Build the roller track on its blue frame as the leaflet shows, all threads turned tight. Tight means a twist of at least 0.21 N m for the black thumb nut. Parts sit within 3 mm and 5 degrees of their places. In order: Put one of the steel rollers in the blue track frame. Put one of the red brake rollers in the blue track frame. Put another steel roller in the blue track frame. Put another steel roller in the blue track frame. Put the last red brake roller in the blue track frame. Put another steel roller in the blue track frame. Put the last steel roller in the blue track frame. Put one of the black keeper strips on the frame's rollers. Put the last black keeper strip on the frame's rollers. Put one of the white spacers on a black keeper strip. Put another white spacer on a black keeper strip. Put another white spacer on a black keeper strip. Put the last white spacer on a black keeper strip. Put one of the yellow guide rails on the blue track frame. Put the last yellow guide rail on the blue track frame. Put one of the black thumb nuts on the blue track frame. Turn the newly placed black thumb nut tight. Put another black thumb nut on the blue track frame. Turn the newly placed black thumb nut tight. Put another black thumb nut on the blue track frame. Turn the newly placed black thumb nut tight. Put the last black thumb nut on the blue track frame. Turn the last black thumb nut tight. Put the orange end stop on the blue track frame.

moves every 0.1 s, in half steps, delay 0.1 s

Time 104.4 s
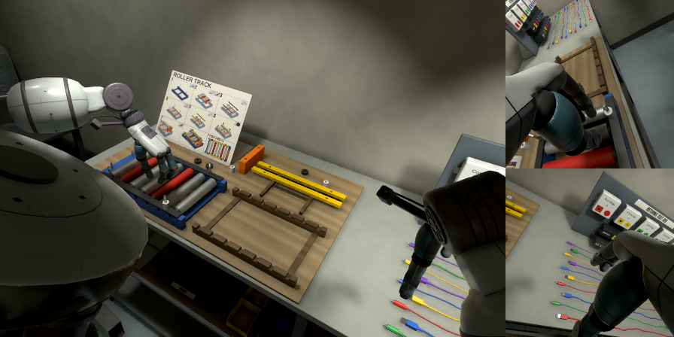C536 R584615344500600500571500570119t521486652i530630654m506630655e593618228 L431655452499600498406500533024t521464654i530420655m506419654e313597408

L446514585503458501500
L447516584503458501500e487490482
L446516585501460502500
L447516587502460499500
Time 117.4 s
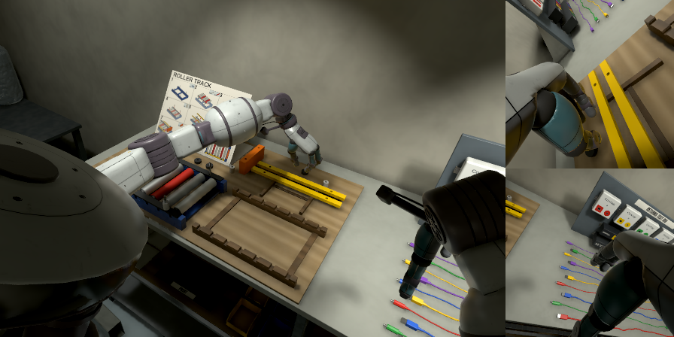C536 R584615344500600500571500570119t521486652i530630654m506630655e593618228 L559671495511597520411500546024t521464653i530420655m506419655e438631441

L603516482503474498500
L574536484502482499500
L540550493502490499500
L514540501
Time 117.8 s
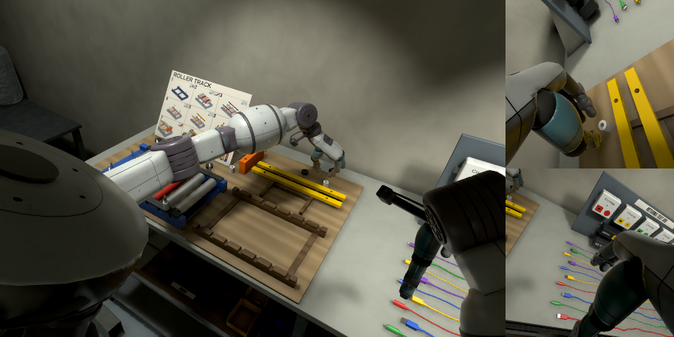C536 R584616343500600500571500570119t521486652i530630654m506630655e593618228 L578674491507597522405500531024t521464653i530420655m506419655e454628435

hold
L498500501
hold
L500504500
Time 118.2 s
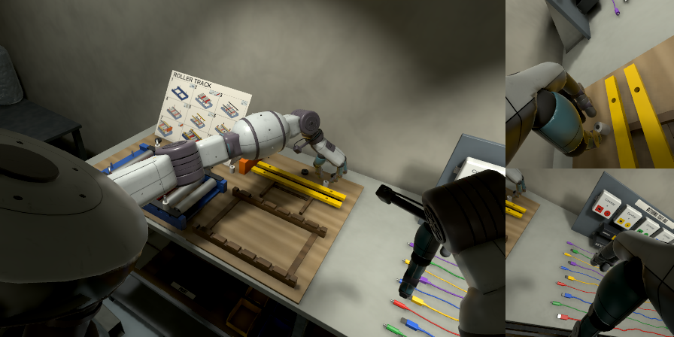C536 R584615344500600500571500570119t521486652i530630654m506630655e593618228 L580679491507597522404500529024t521464653i530420655m506419655e456631434

L500516500
L497530499503500501500
L496536498
L499530498t500498500i500502500m500502500
